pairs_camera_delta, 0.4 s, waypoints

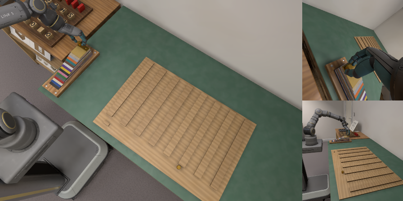R -336 -277 892, -4 35 94, 98 20 -3, 22, tips 13 22 105, 18 56 106, 3 57 105. Base. Camera 1702, 4 -34 -94

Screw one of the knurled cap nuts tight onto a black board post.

position x=-4 y=+2 z=+2 rotation rx=+2.3 ry=-18.5 rz=-50.0 grip=+1 thumb thumb_x=+0 thumb_y=+0 thumb_z=+0 index index_x=+0 index_y=+1 index_z=+0 middle middle_x=+0 middle_y=+1 middle_z=+0 | base forward=+0 left=+0 turn_left=+0.0
